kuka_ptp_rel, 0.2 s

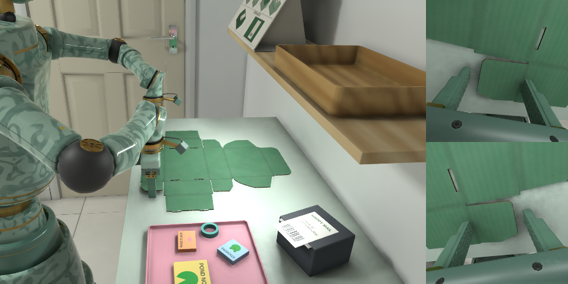R joints 79 50 -84 120 103 -97 105, 430 -178 818, 2 12 -99, -11 -99 -12, 70. L joints 88 35 -93 107 106 -92 94, 463 108 819, -1 -11 -99, -11 -99 11, 70. Torso joints 253. Base. Camera 373 -1041 1366, 23 87 -43, 97 -24 3

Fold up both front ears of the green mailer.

R: PTP_REL {A1 0.12, A2 -1.60, A3 -0.31, A4 -0.82, A5 -0.21, A6 -0.15, A7 0.86}
L: PTP_REL {A1 -0.15, A2 -1.38, A3 -0.08, A4 -0.91, A5 0.07, A6 0.19, A7 0.35}
